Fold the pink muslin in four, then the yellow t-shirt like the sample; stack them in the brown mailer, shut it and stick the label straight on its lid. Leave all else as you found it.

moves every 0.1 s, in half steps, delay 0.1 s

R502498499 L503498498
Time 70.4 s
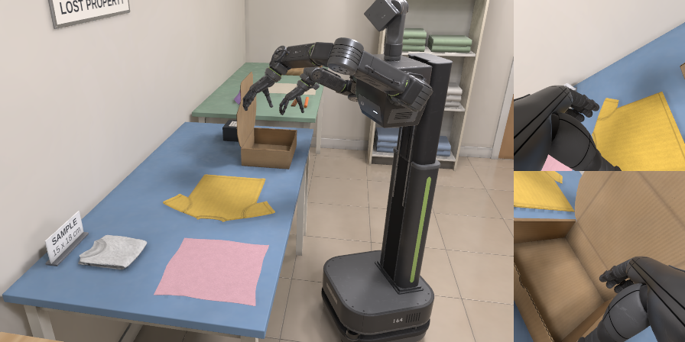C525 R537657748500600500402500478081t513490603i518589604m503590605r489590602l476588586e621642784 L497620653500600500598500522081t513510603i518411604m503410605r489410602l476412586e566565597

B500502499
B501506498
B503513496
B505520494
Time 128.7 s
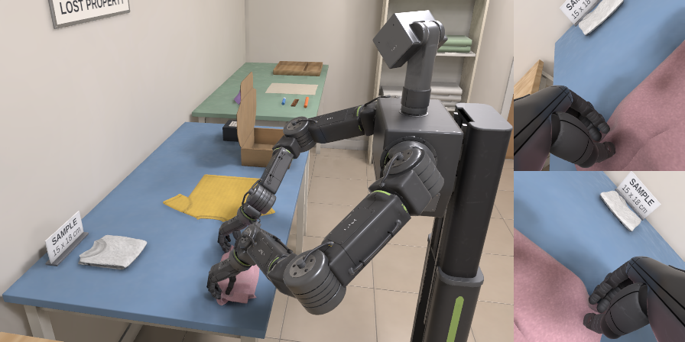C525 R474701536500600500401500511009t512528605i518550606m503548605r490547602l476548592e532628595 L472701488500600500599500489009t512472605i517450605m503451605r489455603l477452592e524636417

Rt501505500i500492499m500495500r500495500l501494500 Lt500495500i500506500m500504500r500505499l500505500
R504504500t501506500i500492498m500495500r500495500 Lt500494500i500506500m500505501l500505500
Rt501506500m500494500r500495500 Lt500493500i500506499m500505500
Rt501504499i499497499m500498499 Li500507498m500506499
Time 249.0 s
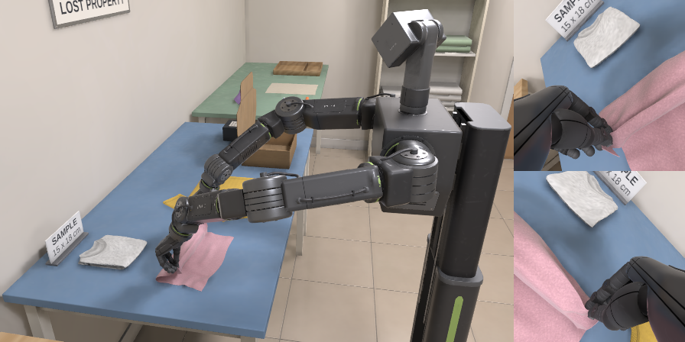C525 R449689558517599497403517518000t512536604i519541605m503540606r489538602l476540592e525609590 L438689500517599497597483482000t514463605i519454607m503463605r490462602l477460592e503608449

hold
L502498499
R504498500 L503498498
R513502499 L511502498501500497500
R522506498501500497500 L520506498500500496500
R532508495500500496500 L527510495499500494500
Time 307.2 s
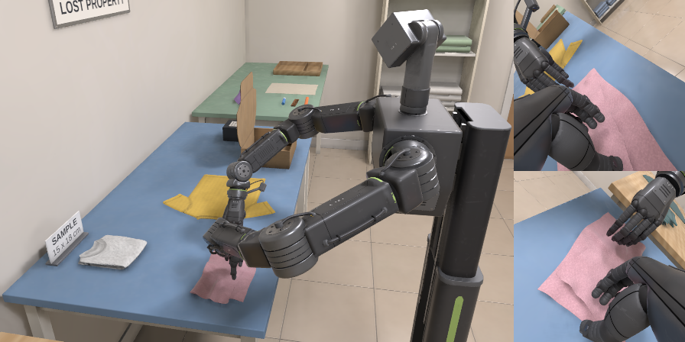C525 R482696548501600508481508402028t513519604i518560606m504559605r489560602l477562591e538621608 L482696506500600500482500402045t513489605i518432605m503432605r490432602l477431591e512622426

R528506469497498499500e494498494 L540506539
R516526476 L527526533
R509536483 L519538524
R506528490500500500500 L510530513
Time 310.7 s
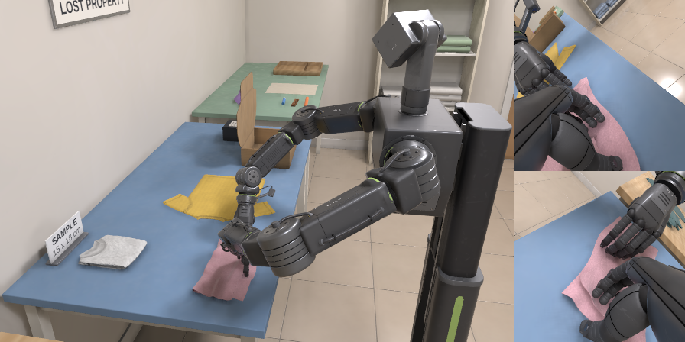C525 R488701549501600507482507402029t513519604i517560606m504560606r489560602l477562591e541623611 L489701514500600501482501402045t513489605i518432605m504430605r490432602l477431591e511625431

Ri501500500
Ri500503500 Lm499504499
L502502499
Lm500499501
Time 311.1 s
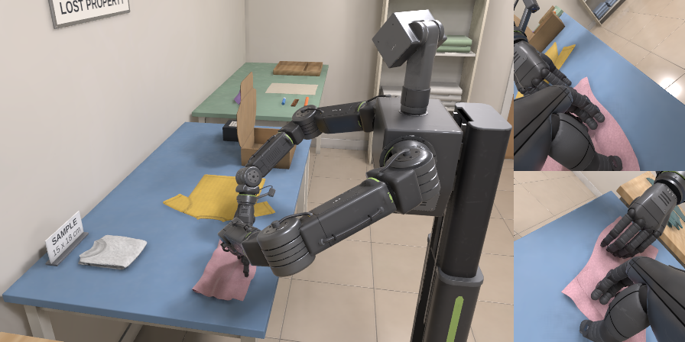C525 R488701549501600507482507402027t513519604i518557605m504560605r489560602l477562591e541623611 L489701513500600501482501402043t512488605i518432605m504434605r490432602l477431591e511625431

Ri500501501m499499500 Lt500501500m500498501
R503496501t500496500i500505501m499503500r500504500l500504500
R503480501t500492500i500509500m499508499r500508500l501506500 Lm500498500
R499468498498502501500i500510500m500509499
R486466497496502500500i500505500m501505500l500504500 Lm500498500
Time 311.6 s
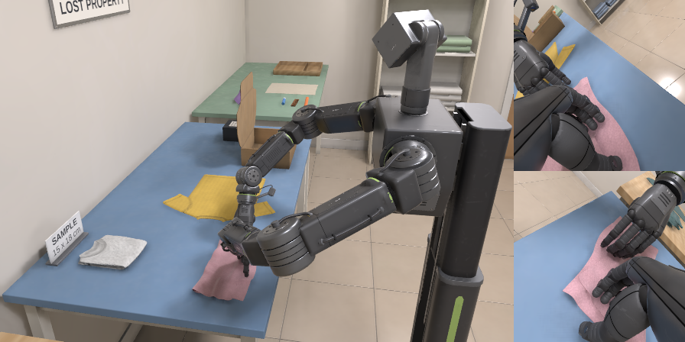C525 R488700549501600507482507402035t513516604i517563606m503564605r489564602l477565592e541622611 L489701513500600500482500402043t513489605i518432605m503434605r490432602l477431591e511625431

R468474489494500501500i500501500m501501501 Lm500498500
R438482481494500501500
R416488468494500501500m500499500l500501500 Lm500500501
R410492458494500501500e450518416 Lm500501500
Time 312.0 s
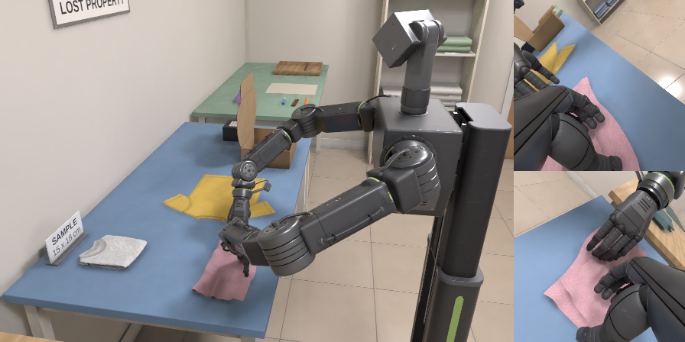C525 R483695548501600504482504402044t513511604i517568605m504568605r489568602l477569592e539622609 L489701514500600500482500402044t512489604i518432605m503432605r490432602l477431591e511625431

R420494448494500501500e450516409
R438496435e456512410 Lt500501500
R454498423e464512412
R466500411499500503500e466510408
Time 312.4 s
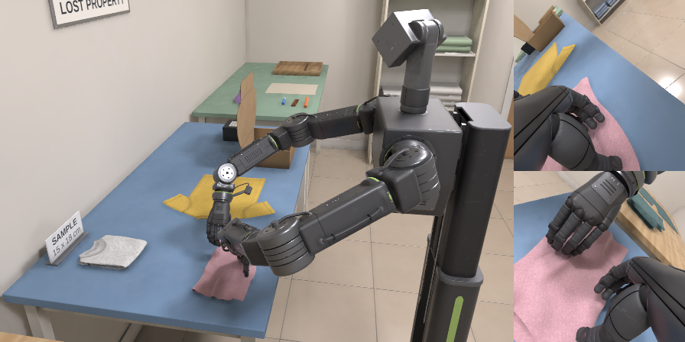C525 R468694539501600500482501402044t513511604i517568605m503568605r489568602l477570592e531625595 L489701513500600500482500402044t513489604i518432605m503432605r490432602l477431591e511625431

R472504410
R480510419499500503500
R487518438
R493530460 Lt500502500
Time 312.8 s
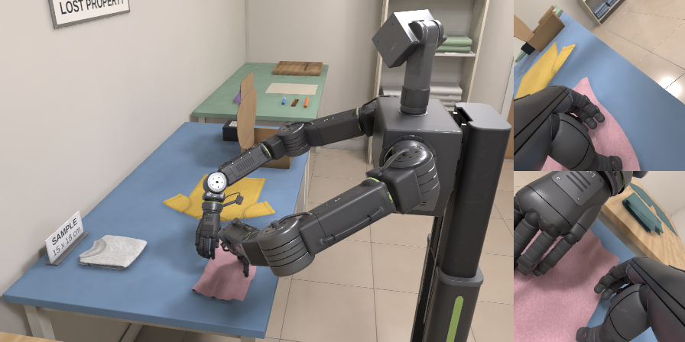C525 R462695524501600500482500402044t513511604i517568605m503568605r489568602l477570592e526626579 L489701513500600500482500402044t513489604i518432605m503432605r490432602l477431591e511625431

R498534478
R501524490
hold
R503502501
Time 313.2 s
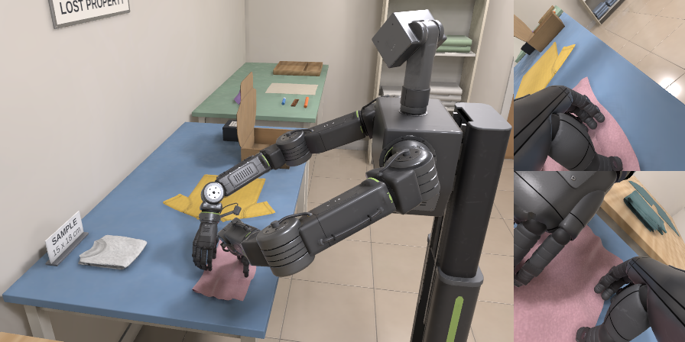C525 R461700519501600500482500402044t513511604i517568605m503568605r489568602l477570592e526630570 L489701513500600500482500402045t513489604i518432605m503432605r490432602l477431591e511625431

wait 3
R503500501
L502504499t500501500
R503502501
hold
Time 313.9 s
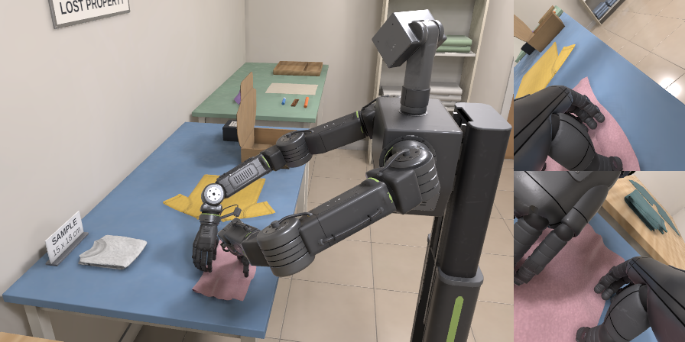C525 R461701519500600500482500402044t513511604i517568605m503568605r489568602l477570592e526630570 L489701513500600500482500402044t513489604i518432605m503432605r490432602l477431591e511625431

R503502501
hold
Lt501500500
hold
Ri501499500
L503502501m500500501
hold
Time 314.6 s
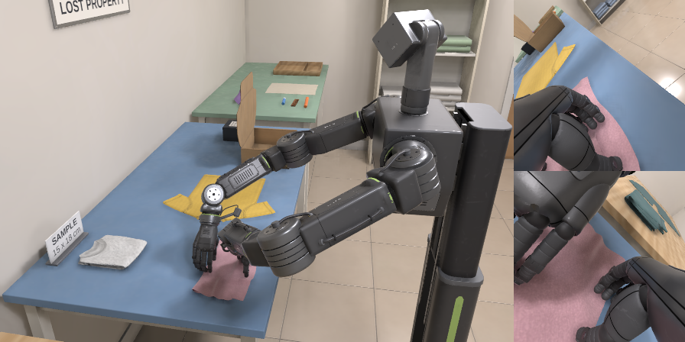C525 R461701519500600500482500402044t513511604i518568605m504567605r489568602l477570592e526631569 L489701513500600501482501402044t513489604i518432605m503432605r490432602l477431591e511625431

Li501501501
hold
Rt500504500i500496500m500496500r500496500l500496500 Lt500496500i500504500m500504500r500504500l500505500
Rt500505500i500495500m500495500r500495500l500495500 L502504499t499495500i500506499m500506499r500505500l500506500
R504502500i500495500r500495500l500495500 Li500507499r500505500l500506500
Rt500505500i500495500m500495500r500495500l500495500 Lt500496500m500505500r500505500l500506500
Ri500495500m500496500r500495500l500495500 Lt500496500i500504500m500504500r500505500l500505500
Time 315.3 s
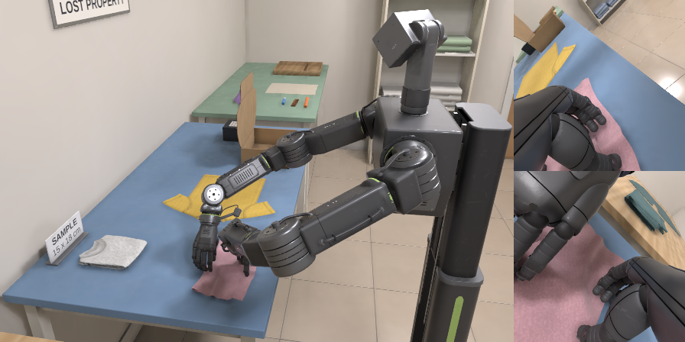C525 R461701519500600500482500402037t513514604i518564605m504563605r489563602l477565592e526631569 L489701513500600501482501402036t513486604i518438605m503438605r490437602l477436591e511625431

R504504502t500504500i500495500m500495500r500495500l500495500 Lt500496500i500504500m500504500r500505500l500505500
Rt500504500i500495500m500495500r500495500l500495500 Lt500496500i500504500m500505500r500505500l500505500
R504502502t500505500i500495500m500496500r500495500l500495500 Lt500496500i500504500r500505500l500505500
Rt500505500i500495500m500495500r500495500l500495500 Lt500495500i500504500m500504500r500505500l500504500
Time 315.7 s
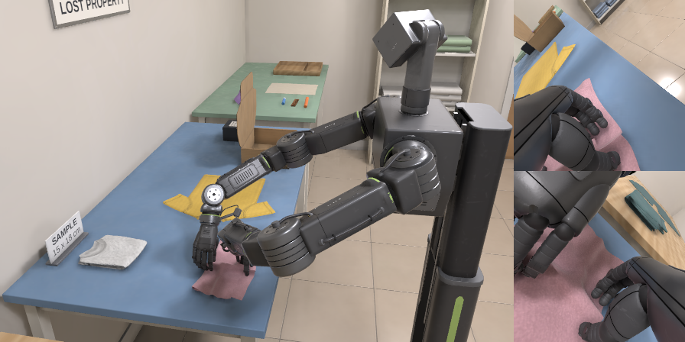C525 R461701519500600500482500402028t513517604i518558605m504557605r489557602l477559592e526631569 L489701513500600500482500402028t513484604i518443605m503443605r490443602l477443591e511625431

Rt500505500i500495500m500495500r500495500l500495500 Lt500495500i500504500m500505500r500505500l500504500
Rt500505500i500495500m500495500r500495500l500495500 Lt500495500i500504500r500505500l500504500
Rt500505500i500495500m500495500r500495500l500495500 Lt500495500i500504500m500505500r500505500l500504500
Rt500505500i500494500m500495500r500495500l500495500 Lt500495500i500504500m500505500r500505500l500504500
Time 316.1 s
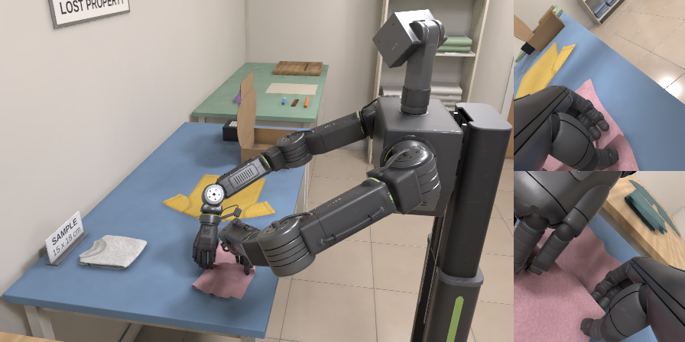C525 R461701519500600500482500402018t512522605i518553605m504551605r489551602l477552592e526631569 L489701513500600500482500402019t513480604i518447605m503449605r490449602l477448592e511625431

Rt500506500i500494500m500495500r500495500l500495500 Lt500494500i500504500m500505500r500505500l500504500
Rt500506500i500494500m500495500r500495500l500495500 Lt500494500i500504500m500505500r500505500l500504500
Rt500507500i500493500m500495500r500494500l500495500 Lt500494500i500505500m500505500r500505500l500504500
Rt500508499i499492498m500494499r500494500l500495500 Lt500493500i500505500m500505500r500505500l500505500
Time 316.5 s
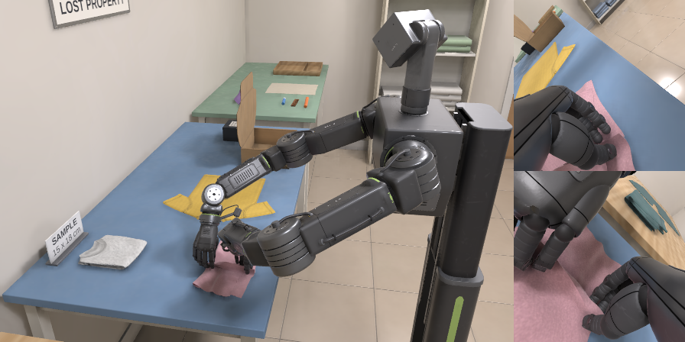C525 R461701519500600500482500402009t512525605i518547606m504546606r489545602l476546592e526631569 L489701513500600500482500402009t512475605i518451605m503455605r490455602l477453592e511625431

Rt500504499i499492497m500494499l501495500 L503502501t500493500i500506500m500505500r500505500l500505500
Rt501508498m500498499 Lt501493500i499506499m500505500l500504500
R501502502t503522492i499491496m500496497 L502504499t501492499i499506498
Rt505534484i498485492m501493495r500499500 Lt502487496i499507498m501504498
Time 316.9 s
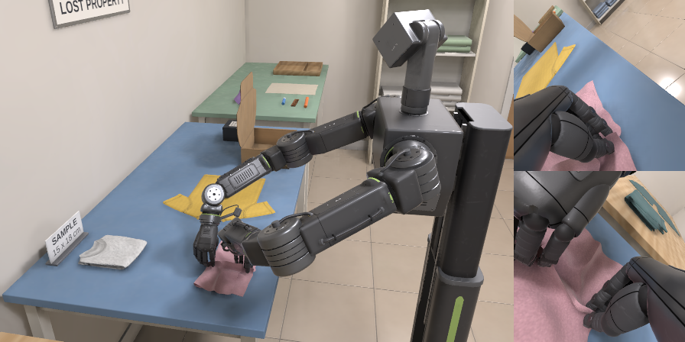C525 R461701519500600500482500402001t512527605i518540605m503541605r489539602l477540592e526630569 L489701513500600500482500402000t512470606i518456606m503459606r489461603l477459592e511625431

Rt506539478i498481489m501491494 Lt504473488i498514494m501508495
R504502502i497481490 L502504499t506462479i498521490m502512493
Rt506537479 Lt506460477i496521489
L503502501
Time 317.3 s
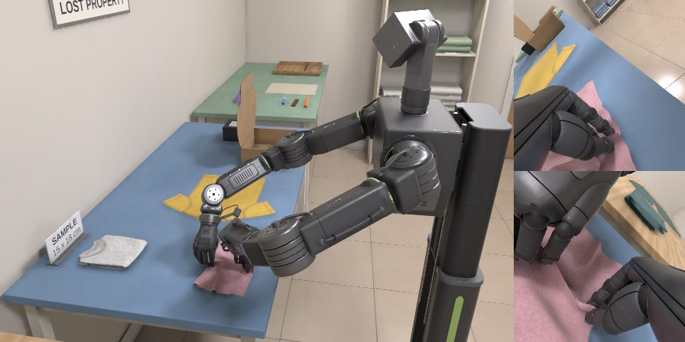C525 R461701519500600500482500402000t512531605i518541605m504543605r489538602l477539592e526631569 L489701513500600501482501402000t512469606i521459605m502460606r489462603l477460592e511625431

R503502501i497479489m500489495
Li497521489
R503498501 L501500502t506460477
hold
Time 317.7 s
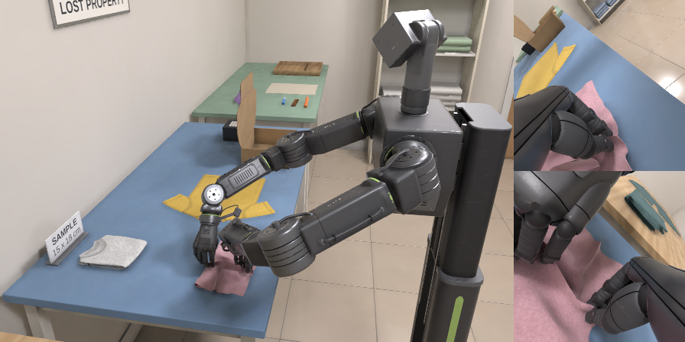C525 R461701519500600500482500402000t512531605i518542605m504543605r489538602l477539592e526631569 L489701513500600501482501402000t512468605i518458606m502459607r489462603l477460592e511625431

Lm503513492
Rt506537479m501489494 L503500501
hold
Ri497478488 Lt505460476
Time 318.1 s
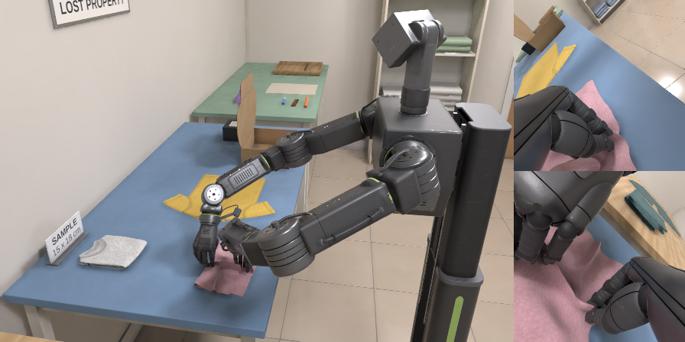C525 R461701519500600500482500402000t512531605i518542605m503542605r489538602l477539592e526630570 L489701513500600501482501402000t513468606i518458606m502459607r489462602l477460592e511625431

hold
R503498501 L501500502
hold
hold
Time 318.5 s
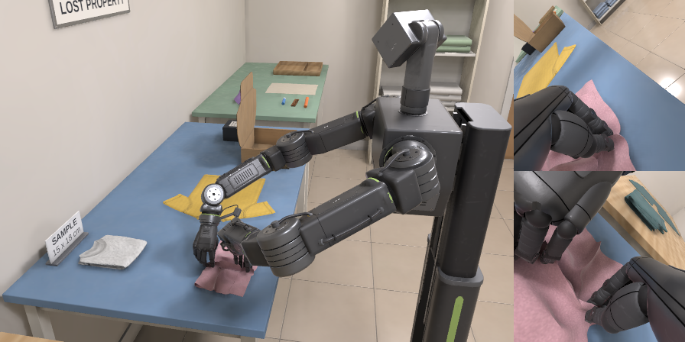C525 R461701519500600500482500402000t513532605i518542606m501541605r489538602l477539592e526630570 L489701513500600501482501402000t513468606i518457606m502458607r489462603l477460592e511625430

hold
hold
R504488502 L501490502
R503498501 L503498501
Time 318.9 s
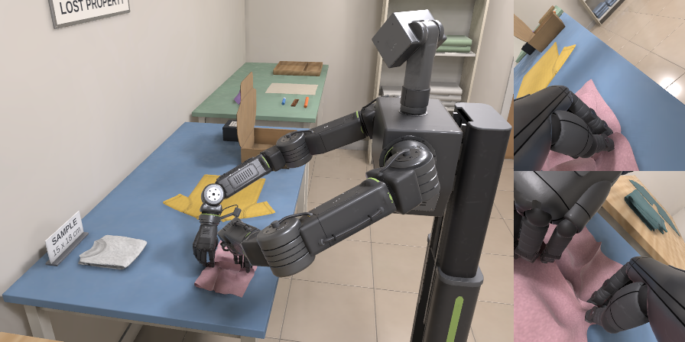C525 R461701519500600500482500402000t513532605i518543606m501541605r489538602l477539592e526630569 L489701513500600500482500402000t513468606i518458606m502458607r489462603l477460592e511625430

hold
L501500502
hold
L502498503500500500500
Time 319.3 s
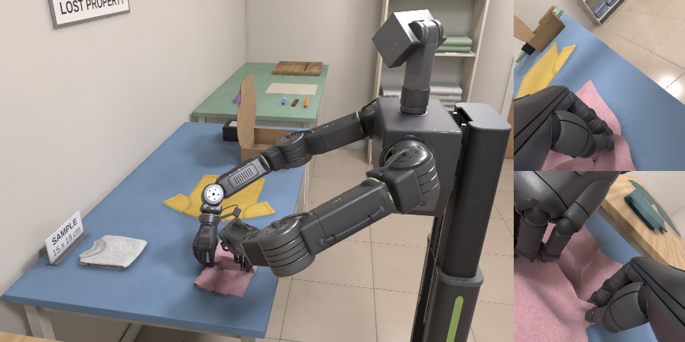C525 R461701519500600500482500402000t513532605i518543606m501541605r489538602l477539592e526631569 L489701513500600500482500402000t513468606i518458606m502459607r489462603l477460592e511625430

hold
hold
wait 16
L503498501
R505494501 L503496501
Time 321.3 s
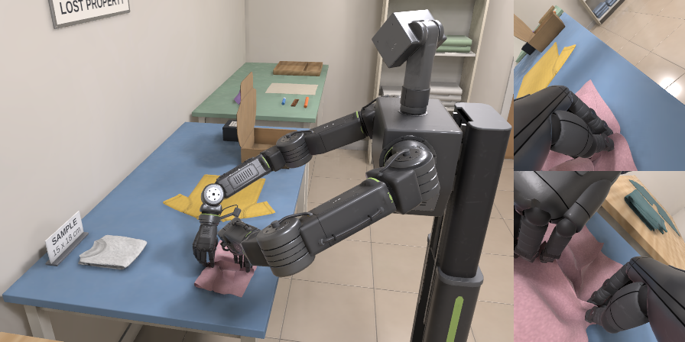C525 R461701519500600500482500402000t513532605i518543606m501541605r489538602l477539592e526631569 L489700513500600500482500402000t513468605i518458606m502459606r489462603l477460592e511625430

R505490501 L503492501
R503486501 L503488501
R503484501 L503486501
R503484501 L503486501
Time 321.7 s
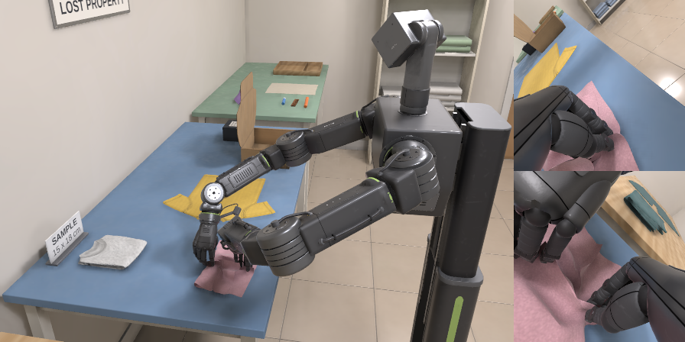C525 R461700519500600500482500402000t513532605i518543606m501541605r489538602l477539592e526630570 L489699513500600500482500402000t513468605i518458606m502459606r489462602l477460592e511624430

R504484502 L503486501
R504486502 L503486501
R504484500 L503486501
R504484500 L501486502
